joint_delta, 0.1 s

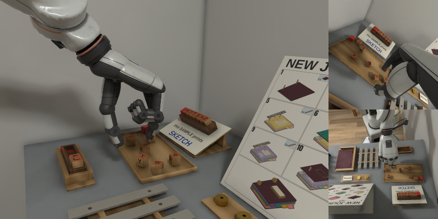R joints 3 -8 124 -27 31 19, 578 -43 88, 3 -2 -100, 96 -27 3, 33, tips 21 29 176, 21 104 178, 9 61 105, -14 57 94, -31 55 84. Torso joints 365. Base. Camera 223 -442 295, 72 64 -27, 66 -75 2

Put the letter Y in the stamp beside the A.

R537507494674472269500t500501500i500500500m500500500r500500500l501500500 B500500500
